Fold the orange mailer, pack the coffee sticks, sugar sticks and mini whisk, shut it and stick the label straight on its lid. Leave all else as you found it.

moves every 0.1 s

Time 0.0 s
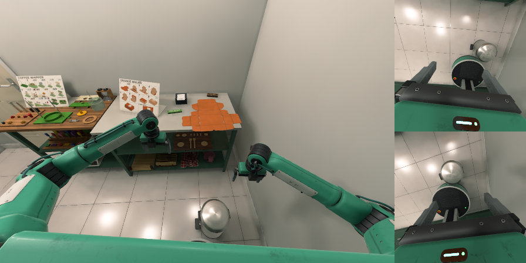C545 R564661324500600500600500494110e637617267 L451643355500600500600500494110e378603300 E503545

R500499499 L500499499
E509503
E532510
E564519
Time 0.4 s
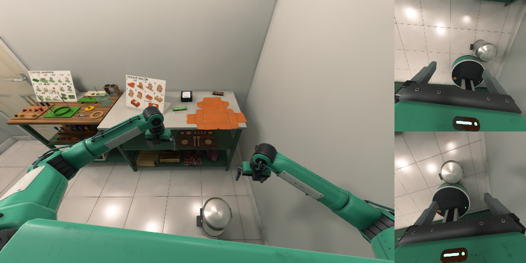C546 R571660319500600500599500486110e639616257 L460643359500600500599500487110e383603309 E507546

E596529
E622537
E637542
E638543
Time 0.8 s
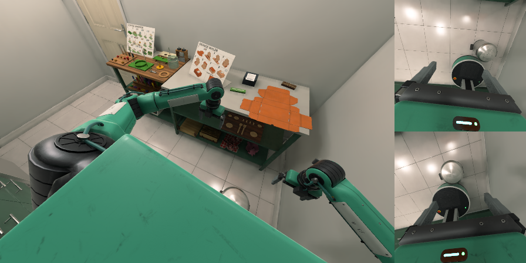C555 R607657275500600500579500439110e635613187 L531640364500600500579500439110e440600360 E537555

E625539
E601531
E567521
hold
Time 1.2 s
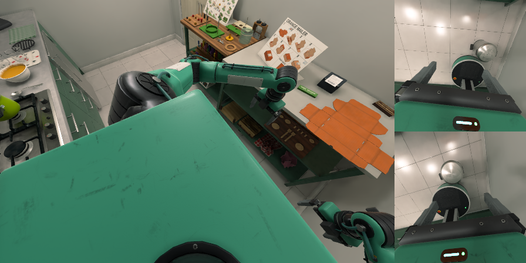C563 R616655231500600500547500412110e606611139 L583637343500600500548500412110e498597376 E561563

hold
hold
hold
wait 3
E494498
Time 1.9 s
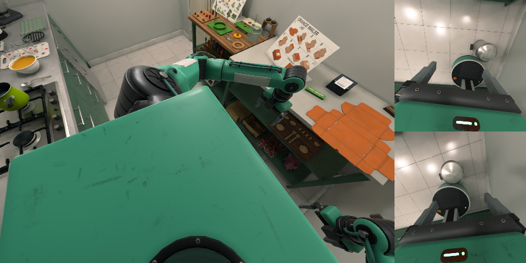C563 R616654228500600500545500411110e603611136 L586637341500600500545500411110e502597377 E563563

E477495
E452490
E423484
E396479
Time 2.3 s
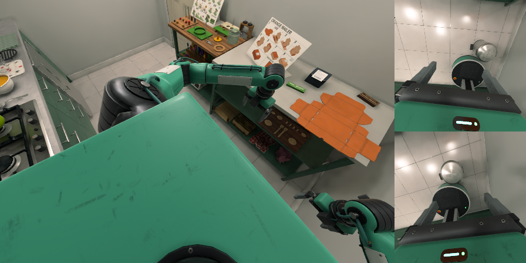C561 R615655247500600500559500419110e618611154 L567638353500600500560500420110e477598374 E553561

E372474
E354470
E341467
E333466
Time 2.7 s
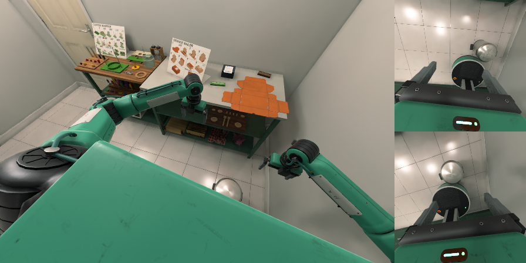C554 R587657306500600500595500468110e642613232 L486640366500600500595500468110e401600332 E518554

E333466
E338467
E350469
E368473
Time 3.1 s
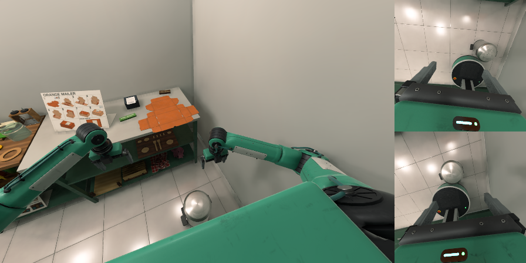C546 R516660341500600500593500538110e606616322 L401643320500600500592500539110e359603238 E477545

E391478
E417483
E448489
hold
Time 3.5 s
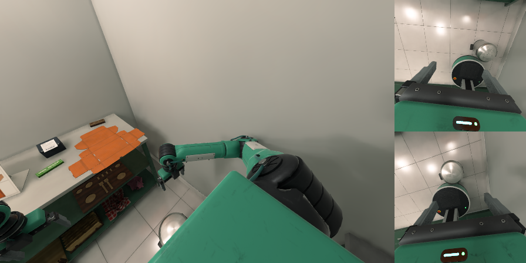C541 R470662336500600500570500572110e560618355 L372645271500600500569500572110e367605179 E453541

hold
hold
hold
hold
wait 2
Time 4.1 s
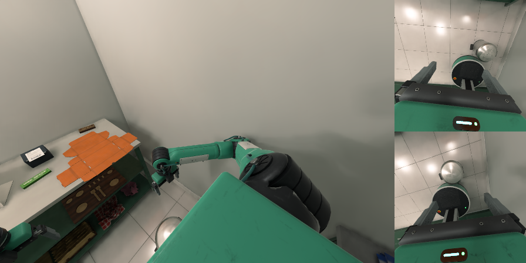C540 R466662335500600500567500574110e556619357 L371645266500600500566500575110e369605175 E451540

B502502502
B506508506
B511517511
B517525516
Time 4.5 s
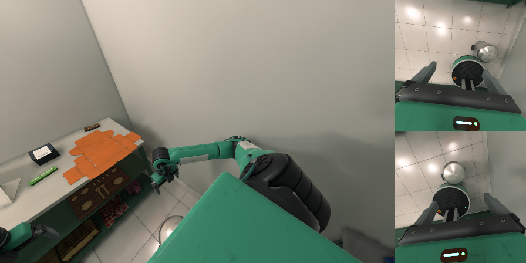C540 R465663335500600500567500574110e556619356 L370645266500600500566500575110e368605175 E451540

B523533522
B527539527
B530545530
B533549533
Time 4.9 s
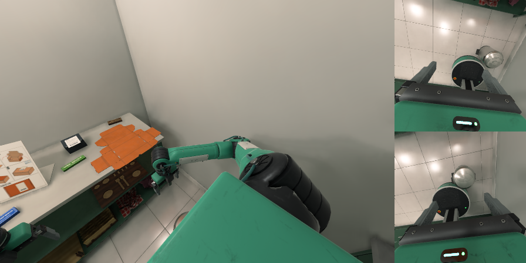C540 R465663335500600500567500574110e560619356 L371645266500600500566500575110e371605177 E451540

B535553536
B536555537
B537556537
B537555537
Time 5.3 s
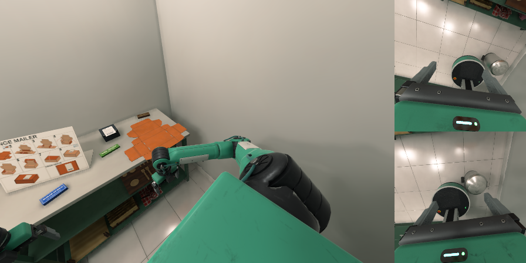C540 R466662335500600500567500574110e562618357 L371645266500600500566500575110e372605177 E451540

B536553536
B533549533
B530545530
B526539526
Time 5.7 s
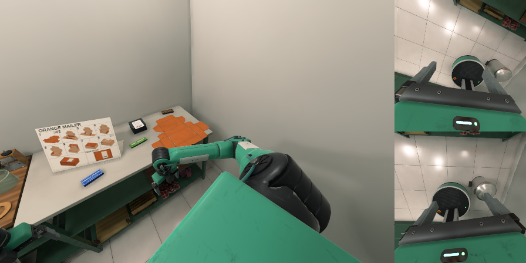C540 R466662335501600500567500574110e561618357 L372645266500600500567500575110e372605177 E451540

B522533523
B517525517
B512517512
B506508506
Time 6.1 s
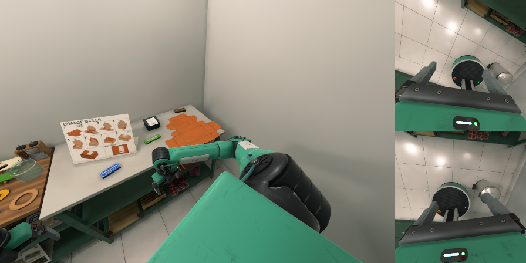C540 R467662335501600500567499574110e559618357 L372645266500600500566499575110e371605175 E451540

hold
hold
hold
hold
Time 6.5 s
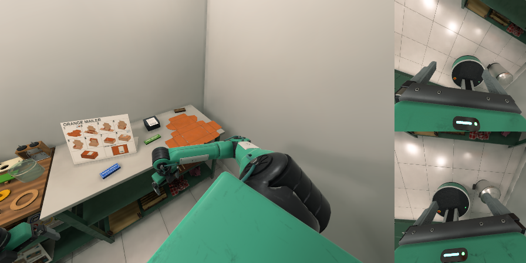C540 R466662335500600500567500574110e555618356 L371645266500600500566500575110e368605174 E451540

hold
hold
hold
hold
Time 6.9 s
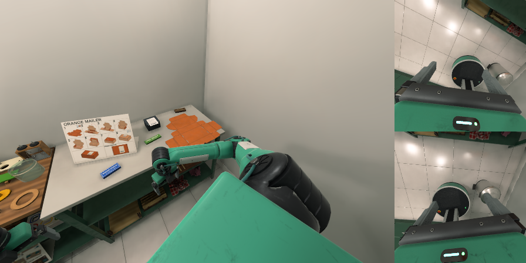C540 R466662335500600500567500574110e556619357 L371645266500600500566500575110e369605175 E451540

hold
hold
hold
R500500497498501501500
R499500493496502502500
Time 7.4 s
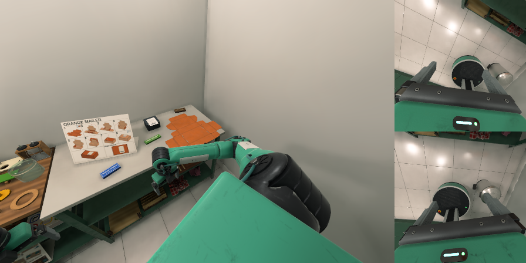C540 R466663335500600499567501574110e556619357 L371645266500600500566500575110e369605175 E451540

R497500489493503503500
R496499485490504505500
R495498481488505506500e507501498
R493496478485507507500e508501498
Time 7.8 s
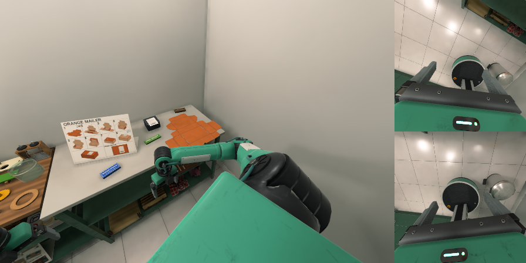C540 R464662329493599485571516568110e559620355 L371645266500600500566500575110e369605175 E451540

R490494475482509508500e510504495
R489490474479511509500e512504494
R487484474477513510500e514503494
R485478476475516510500e516503493
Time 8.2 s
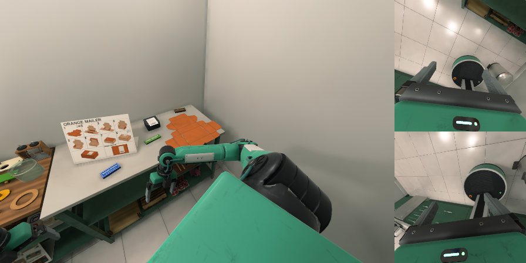C540 R458658318475587458577544546110e564621353 L371645266500600500566500575110e369605175 E451540

R484473479472518510500e517503492
R482467484470520510500e519503491
R481460493468523510500e520502491
R481455503466526510500e521501490
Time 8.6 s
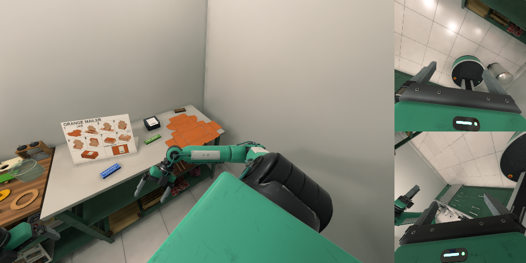C540 R450644311447557437575566497110e572622349 L371645266500600500566500575110e369605175 E451540

R481453515464528509500e521501489
R483452528462530507500e521500489
R487454543461532506500e522499489
R492459556460534505500e523499488
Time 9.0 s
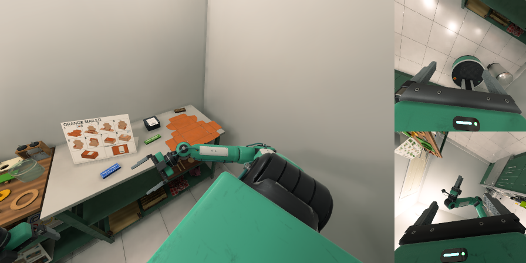C540 R442623323416516448552552432110e582621345 L371645266500600500566500575110e369605175 E451540

R499466567459535504500e523498488
R508476576459535503500e522497488
R517488583458537501500e522495488
R527501584459537500500
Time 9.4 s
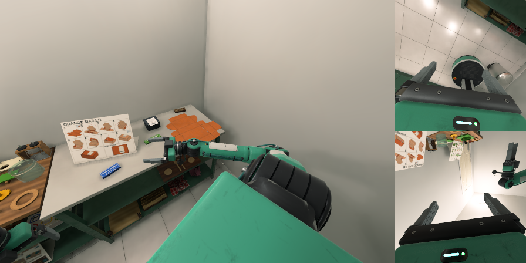C540 R445613356400495497503497400110e592618340 L371645266500600500566500575110e369605175 E451540

R537514582459537499500e520493489
R546525576459537498500e520491490
R553535565460536496500e518490491
R560542555460536495500e517490492
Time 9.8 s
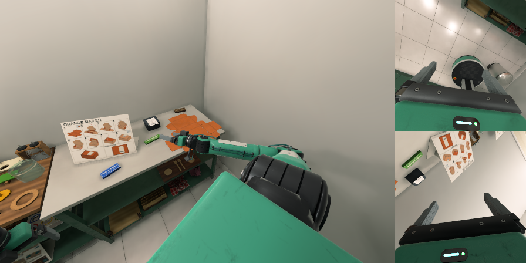C540 R464623390413513548454442433110e602613336 L371645266500600500566500575110e369605175 E451540

R564545542461535494500e515489494
R566544529462535494500e513488496
R566540518464534494500e511487498
R563533508466533494500e509487501
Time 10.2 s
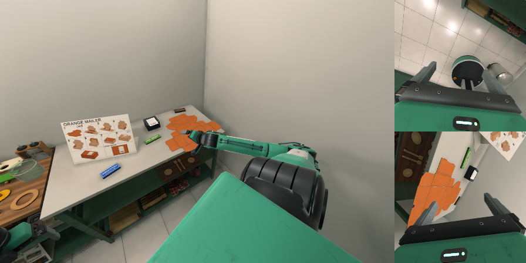C540 R492643404447554565432427505110e609608333 L371645266500600500566500575110e368605175 E451540

R558524501467532495500e506488503
R551515496470531497500e504489504
R545506492472530498500e503488506
R539499489475528498500e500488508
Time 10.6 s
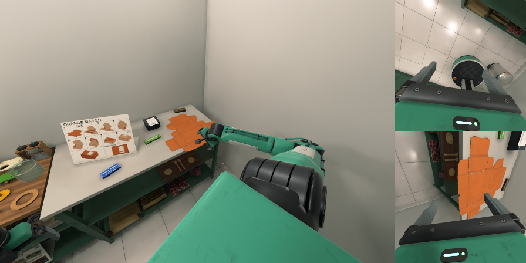C540 R515651403477584550446447565110e612602334 L371645266500600500566500575110e368605175 E451540

R533493487477526498500e500488508
R527488486479524498500e499488509
R522485485481522498500e498489509
R518483486484519498500e498491508
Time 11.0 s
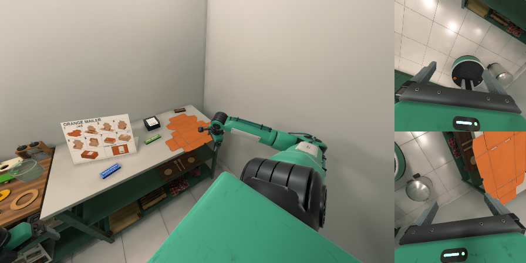C540 R527647397493597525474474593110e612598336 L371645266500600500566500575110e368605175 E451540

R514483487486516498500e499492507
R511483487488514499500e499491507
R509484488490511499500
R508487490492509498500
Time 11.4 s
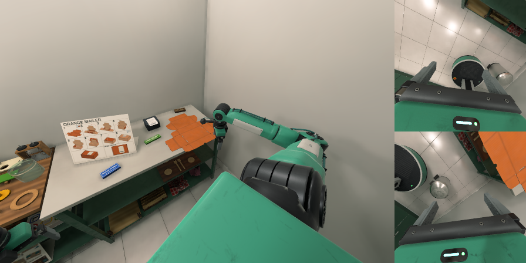C540 R532640392498600507494493600110e612595337 L371645266500600500566500575110e368605175 E451540

R506489493494506498500
R504492495496504499500
R502496496498502500500
hold
